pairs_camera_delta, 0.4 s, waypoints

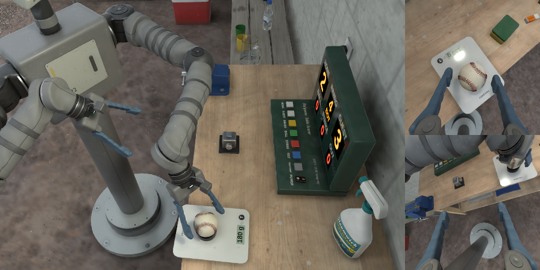R -211 -9 970, 67 36 65, -12 91 -39, 124. L 5 249 943, 35 83 42, -78 51 -36, 101. Camera 1843, -6 -64 -77

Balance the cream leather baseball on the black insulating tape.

R: position x=+0 y=+0 z=+0 | L: position x=-35 y=-83 z=-42 rotation rx=+0.1 ry=-0.2 rz=+0.0
